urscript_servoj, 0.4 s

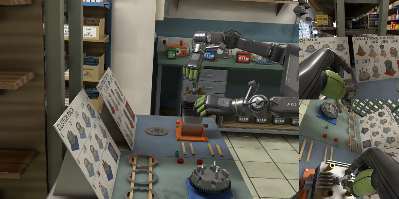R joints 102 27 -93 85 107 -57 -11, 530 -6 244, 0 0 -100, 39 92 0, 0, tips 15 36 124, 16 58 125, 7 44 71, -10 40 63, -21 40 57. L joints 56 83 -68 110 48 -3 74, 540 305 216, 46 -63 -63, -86 -15 -48, 15, tips 15 -26 124, 15 -68 125, 6 -43 74, -10 -40 66, -21 -39 60. Torso joints 458. Base. Camera 733 1591 611, 0 -96 -27, -100 -1 5
servoj([1.7877, 0.4715, -1.6209, 1.4751, 1.8709, -0.9995, -0.1955]) # right
rq_move(255) # right
set_thumb([0.015, 0.036, 0.124]) # right
set_index([0.016, 0.058, 0.125]) # right
set_middle([0.007, 0.044, 0.071]) # right
set_ring([-0.010, 0.040, 0.063]) # right
set_little([-0.021, 0.040, 0.057]) # right
servoj([0.9793, 1.4468, -1.1799, 1.9129, 0.8303, -0.0571, 1.2861]) # left
rq_move(215) # left
set_thumb([0.015, -0.026, 0.124]) # left
set_index([0.015, -0.068, 0.125]) # left
set_middle([0.006, -0.043, 0.074]) # left
set_ring([-0.010, -0.040, 0.066]) # left
set_little([-0.021, -0.039, 0.060]) # left
set_torso([0.458])
set_base([0.000, 0.000, 0.0000])

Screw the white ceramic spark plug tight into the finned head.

servoj([1.9746, 0.4410, -1.8322, 1.6769, 1.4837, -0.9435, 0.7703]) # right
set_thumb([0.017, 0.043, 0.122]) # right
set_index([0.017, 0.052, 0.124]) # right
set_middle([0.006, 0.044, 0.067]) # right
set_ring([-0.010, 0.041, 0.059]) # right
set_little([-0.021, 0.040, 0.055]) # right
servoj([0.9811, 1.4451, -1.1818, 1.9116, 0.8311, -0.0575, 1.2850]) # left
rq_move(214) # left
set_thumb([0.015, -0.025, 0.125]) # left
set_index([0.015, -0.069, 0.125]) # left
set_little([-0.021, -0.039, 0.059]) # left
set_base([0.000, 0.000, 0.0001])
